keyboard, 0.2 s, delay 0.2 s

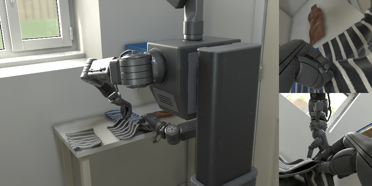R -12 561 1366, -59 47 66, -31 -88 35, 0, tips 15 35 106, 24 43 106, 4 41 107, -11 38 102, -23 40 92. L -88 568 1462, 0 100 0, -76 0 -65, 1, tips 14 -36 102, 17 -50 105, 4 -48 104, -11 -45 102, -23 -47 92. Base. Camera 1420, -1 29 96, 100 3 0

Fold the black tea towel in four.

R> d1 r13 w2 L> d1 r13 w2 x1
